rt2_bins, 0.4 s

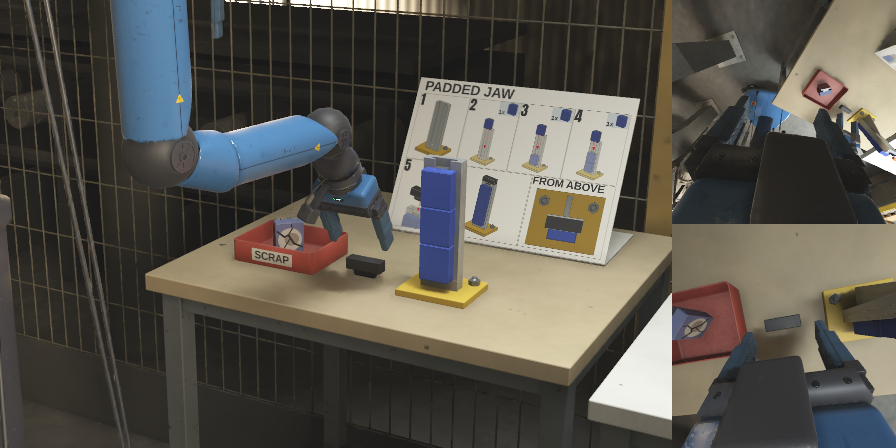R 452 -421 880, 47 -17 -87, -34 -94 0, 84. L 632 -88 1179, 0 0 -100, 0 -100 0, 94. Base. Camera -1260 -673 1460, 94 16 -31, 17 -99 0

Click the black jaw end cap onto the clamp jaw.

0 135 129 123 128 128 128 28 128 128 128 128 128 128 0 128 128 128
